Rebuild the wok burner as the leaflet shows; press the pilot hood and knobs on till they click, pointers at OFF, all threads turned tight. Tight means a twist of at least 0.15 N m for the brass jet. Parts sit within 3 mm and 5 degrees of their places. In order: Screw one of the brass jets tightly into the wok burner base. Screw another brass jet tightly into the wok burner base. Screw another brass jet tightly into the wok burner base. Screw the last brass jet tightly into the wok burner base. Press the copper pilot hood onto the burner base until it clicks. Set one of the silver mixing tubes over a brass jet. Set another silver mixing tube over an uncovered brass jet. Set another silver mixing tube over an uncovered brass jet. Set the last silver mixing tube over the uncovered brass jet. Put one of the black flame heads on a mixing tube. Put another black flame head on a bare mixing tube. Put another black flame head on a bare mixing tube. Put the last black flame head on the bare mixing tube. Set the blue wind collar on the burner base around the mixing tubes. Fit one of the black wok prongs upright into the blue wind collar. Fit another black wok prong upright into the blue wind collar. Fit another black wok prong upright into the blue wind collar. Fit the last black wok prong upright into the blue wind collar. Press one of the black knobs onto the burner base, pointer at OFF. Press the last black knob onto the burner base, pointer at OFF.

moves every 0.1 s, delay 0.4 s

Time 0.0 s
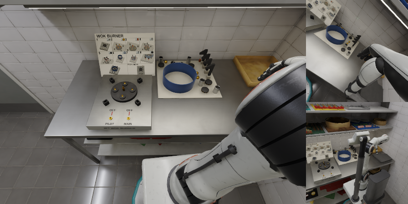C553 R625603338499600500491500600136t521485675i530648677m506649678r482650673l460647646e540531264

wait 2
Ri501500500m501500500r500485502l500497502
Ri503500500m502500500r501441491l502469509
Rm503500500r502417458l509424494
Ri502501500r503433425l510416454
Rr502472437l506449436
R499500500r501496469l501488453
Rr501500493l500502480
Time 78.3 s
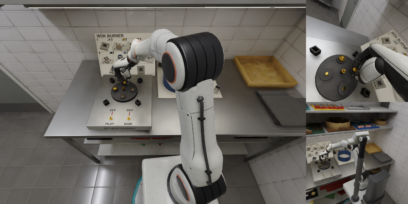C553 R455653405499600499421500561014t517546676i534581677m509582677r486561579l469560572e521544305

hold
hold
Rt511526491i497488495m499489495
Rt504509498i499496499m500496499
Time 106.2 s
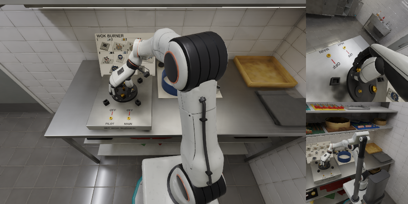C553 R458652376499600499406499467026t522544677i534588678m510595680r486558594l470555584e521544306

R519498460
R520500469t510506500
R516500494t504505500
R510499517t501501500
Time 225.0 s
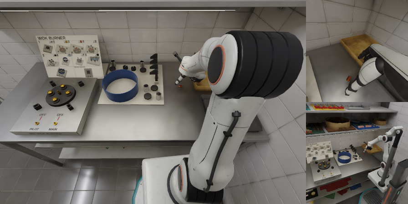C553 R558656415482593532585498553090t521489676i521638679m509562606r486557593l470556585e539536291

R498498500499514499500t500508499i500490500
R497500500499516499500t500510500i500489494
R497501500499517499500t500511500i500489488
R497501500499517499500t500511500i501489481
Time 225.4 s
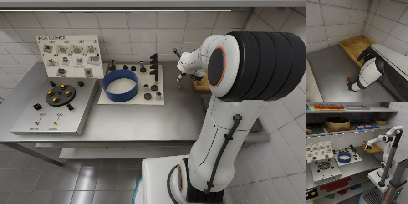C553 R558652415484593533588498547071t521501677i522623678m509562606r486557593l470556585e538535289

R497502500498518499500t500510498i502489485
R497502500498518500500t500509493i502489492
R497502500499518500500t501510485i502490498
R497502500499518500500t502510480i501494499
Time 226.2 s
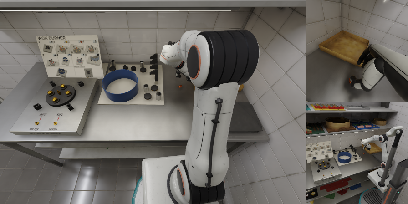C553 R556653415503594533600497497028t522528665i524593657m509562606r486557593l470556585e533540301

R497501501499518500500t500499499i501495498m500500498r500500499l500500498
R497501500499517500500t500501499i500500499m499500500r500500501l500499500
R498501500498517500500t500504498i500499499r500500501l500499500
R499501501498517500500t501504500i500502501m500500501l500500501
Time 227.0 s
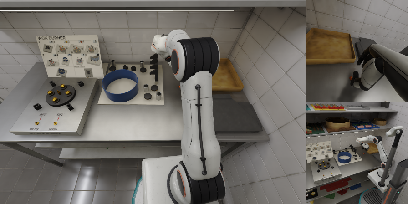C553 R554654415519596523584496447015t524540654i525590656m508562605r486557594l470555585e528553320

R499501501499515501500
R499502501499515501500
R499505500500514501500
R499508500500514501500
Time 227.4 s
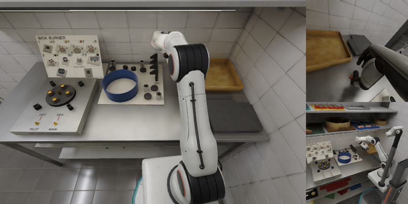C553 R553654415524596516569495428013t524542655i525591657m509562605r486557594l469555585e527562328

R500512500499512501500
R500517500499510501500
R500520500500507500500
R500520500500504500500
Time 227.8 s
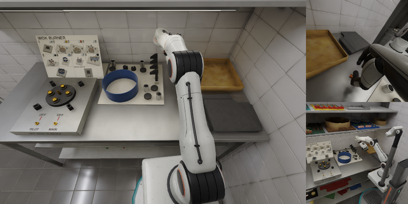C553 R552656416525596509551495414013t525542655i525591657m509562605r486557594l469555585e528571335

R500518499500502501500
R500515499501501501500
R501510499
R501506499
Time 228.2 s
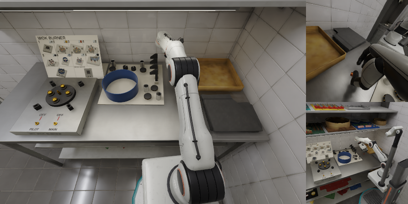C553 R551664416526596505539494408013t525542655i525591657m509562605r486557594l469555585e529580341

hold
R500500499
hold
hold
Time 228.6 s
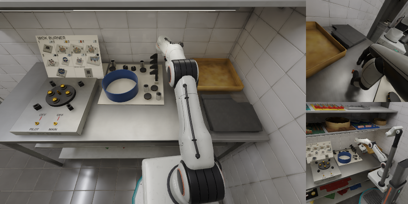C553 R551670416526597505537495407013t525542655i525591657m509562605r486557594l469555585e529584343

R500503499500502500500
R499507498500504499500
R499510498500504499500
R500509499500502500500
R501509499
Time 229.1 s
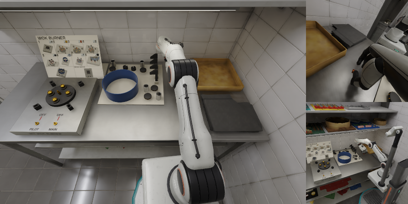C553 R551670416525597505537495407013t525542655i525591657m509562605r486557594l469555585e529584343

R501509499
R500508499
R500508499
R500508499
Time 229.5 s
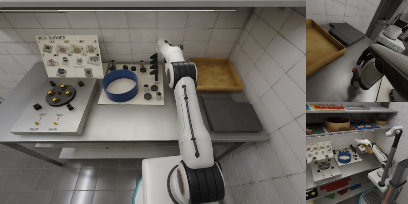C553 R551674416526596503533494406013t525542655i525591657m509562605r486557594l469555585e529588344

R500507499
hold
hold
hold
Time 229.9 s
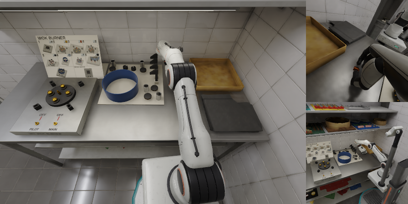C553 R551678416526596503533494406013t525542655i525591657m509562605r486557594l469555585e529589345

R501501499t499499501
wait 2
Rt500501501i500497500
Rt500504501i500495500
Ri500495500
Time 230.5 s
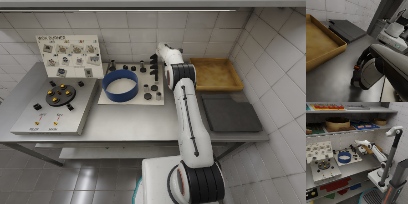C553 R551680416526597503533495406013t525543654i525591657m509562605r486557594l469555585e529590345

Rt500503500i501495500
Rt499502500i500496500
Rt499502500
Rt500503501
Rt500503498i501494497m500500499r500500498l501500498
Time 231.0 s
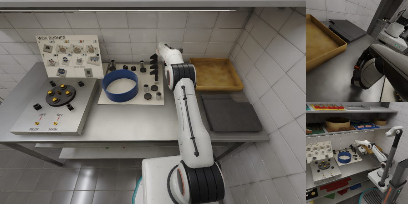C553 R551680416526597504533495406007t525546655i525587657m509562605r486557594l469555585e529590345

Rt501509496i502488494m500500495r500500496l501501496
Rt501510494i503487493r500500496
Rt501508497i502491496m500500495r500500496l501501496
Ri501492497m500500496r500500496l501501496
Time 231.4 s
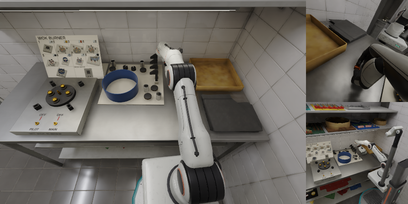C553 R551680416526597504533495406004t525548654i525584657m509562605r486557594l469555585e529590345

Rt500507498i500493497m500500496r500501496
Rt500505499i500494498m500500496r500501496l500501497
Rt500504499i501495498m500500496r500501496l500501497
Rt500502500i500497499m500500496r500501496l500501497
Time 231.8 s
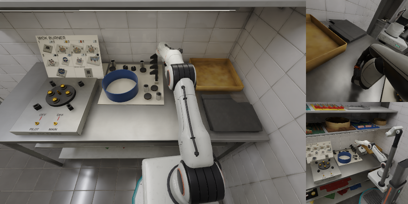C553 R551680416526597503533494406001t525549653i526581656m509562600r486557590l470556581e529590345

R500497499t500501500i500498499m500501497
R500494499m500501500r500501499
R501490499t500501500i500499500m500500503r500500502l501499502
R500487497500500501500t500501500m500500505r500500504l501499504
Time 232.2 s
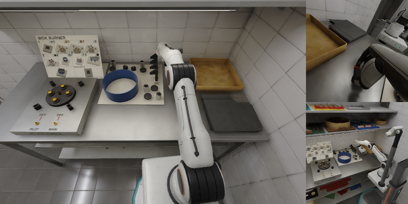C553 R551680416526597503533494406002t525549654i526582656m509562594r486558584l470558576e529590345

R496484490498500505500m500500505r500499505l501499504
R491482481496500510500t500501499i500499499m500500505r500499504l500499504
R485487467493500519500m500500504r500499503l500499503
R478493454490499526500t500500499m500500504r500500503
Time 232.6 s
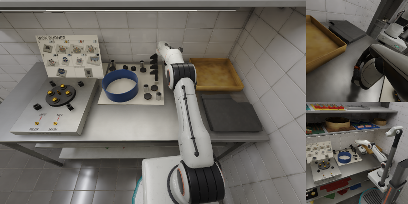C553 R551678416526597503533494406004t524548655i525582657m509562593r486559583l470558575e529589345

R475496447488499530500t500501499l501500502
R474496447487499531500t501503499i501498499m499500500r499500500l501500500
R474497446487499531500t501504499i501497499m500500497r499501497l500500498
R473498447487499531500m500500496r500500496l500500497
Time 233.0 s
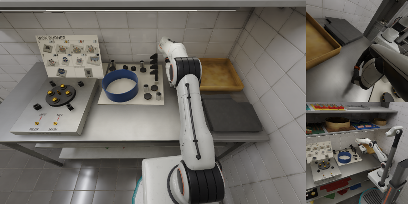C553 R546672407510599498534494406004t524547654i525583657m509562599r486558588l470556580e531579340

R473498446486499531500i500496499m500500496r500501496l500501497
R474498448486499531500m500500496r500501496l501501497
R476500452487498528500i500497499m500501497
R479503459489498524500t500502500i500498499m500500499r500500499
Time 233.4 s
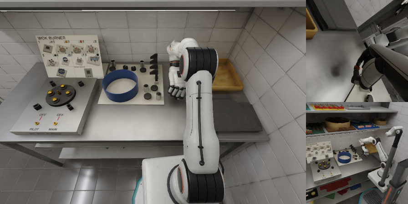C553 R532671384467593482538495408003t525548654i526583657m509562600r486558589l470556580e537565332

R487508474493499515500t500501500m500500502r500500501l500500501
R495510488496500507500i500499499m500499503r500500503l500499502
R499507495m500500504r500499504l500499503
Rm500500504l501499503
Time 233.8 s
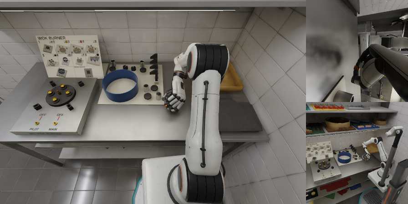C553 R519669362432565467542497409003t525548654i526582657m509562595r486559584l470557577e541562330

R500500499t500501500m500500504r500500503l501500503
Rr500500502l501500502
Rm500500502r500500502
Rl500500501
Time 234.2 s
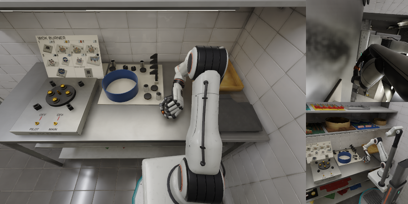C553 R515672354424552462542497409003t525548655i525583657m509562598r486558587l469557579e542565332

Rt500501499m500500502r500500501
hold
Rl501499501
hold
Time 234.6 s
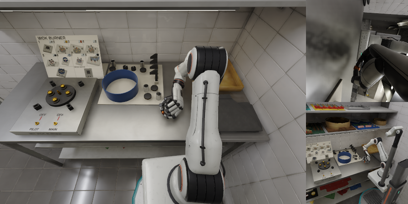C553 R515672354424553462542496410003t525547655i525583657m509561601r486558590l470556582e542565332

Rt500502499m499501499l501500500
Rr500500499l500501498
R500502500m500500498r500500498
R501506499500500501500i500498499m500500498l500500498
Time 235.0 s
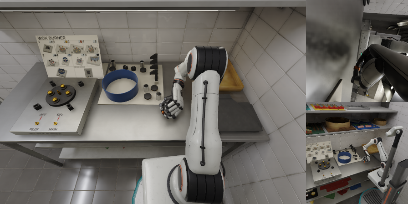C553 R515672354424553462542496410003t525547655i525583657m509561603r486558591l470556583e542565332

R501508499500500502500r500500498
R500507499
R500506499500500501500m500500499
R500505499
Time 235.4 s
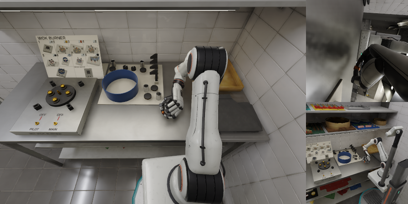C553 R515672355424553462543496410003t525548654i525583657m509562602r486558590l470556581e542565332

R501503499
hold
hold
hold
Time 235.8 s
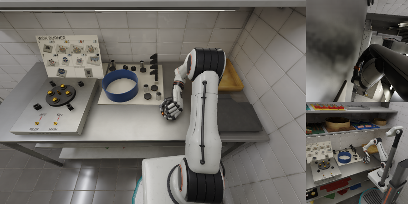C553 R515676354423551462543497410003t525548654i525582657m509562600r486558588l470556580e543568334

R500500500t500501500i500499500
Rt499500500i500499500
Rt500499500i500501500
Rt500498500i500502500
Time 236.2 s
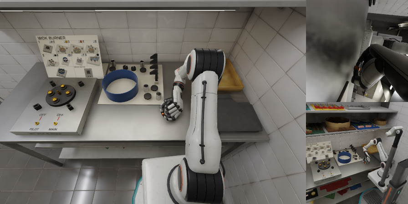C553 R515676354423551462543497410003t525548654i525582657m509562599r486558588l470556580e543568334

Rt501497500i500503500
Rt500497500i499503500
Rt500492500i499509499m500500502r500500502l500500502
Rt499491501i498511499m500500503r500500503
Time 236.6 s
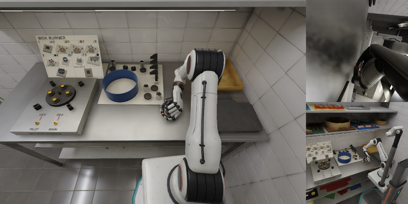C553 R515677355423551462543497410004t524547654i525583657m509562599r486558588l470556580e543569334

Rt499494500m500500503l500500503
Rt500498500m500500503r500500503
Rm500500503l501500502
hold
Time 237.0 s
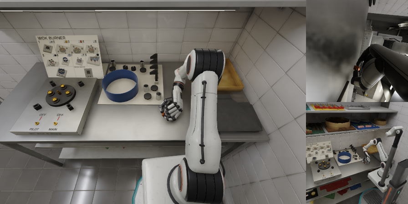C553 R515677355423551462543497410011t524542654i525588657m509562600r486558589l470556581e543569334

hold
hold
R500492499
R500485499
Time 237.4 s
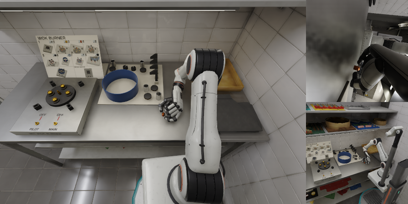C553 R515677355423551462543497410022t524536655i524597656m509562605r486558593l470556584e543569334

R500481499501499497500
R499481499503499493500
R498484499508497485500
R498488498511495477500
R497489498514494473500
